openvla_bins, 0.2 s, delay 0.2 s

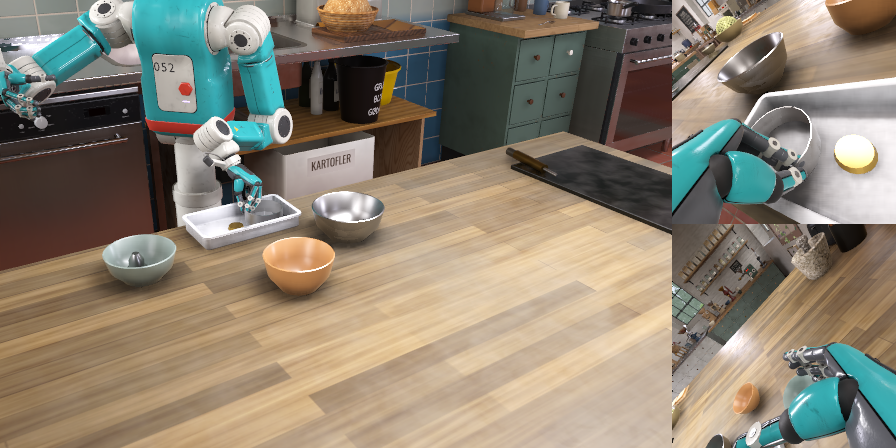R -486 -220 1096, 100 6 -2, -6 73 -68, 63, tips 10 -8 81, 14 69 82, 3 70 83, -8 70 80, -19 69 68. L -178 -30 1328, -6 100 7, -99 -7 9, 0, tips 9 -24 82, 15 -32 82, 2 -32 83, -6 -26 41, -13 -26 37. Camera 591, 2 -90 -44

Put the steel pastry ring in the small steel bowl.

128 128 128 128 128 128 255 128 128 128 128 128 128 128 128 128 128 128 128 128 128 128 129 114 120 126 128 129 0 128 128 128 128 128 128 128 128 128 128 128 127 128 128 127
